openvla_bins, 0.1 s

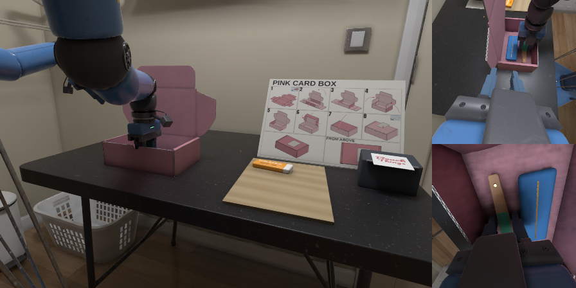R -209 53 729, -1 97 25, 37 -23 90, 34. L -376 -158 826, 72 69 1, -36 38 -85, 32. Base. Camera 259, 1 -97 -26

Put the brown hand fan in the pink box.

128 128 128 128 128 128 109 128 128 128 128 128 128 87 128 128 128
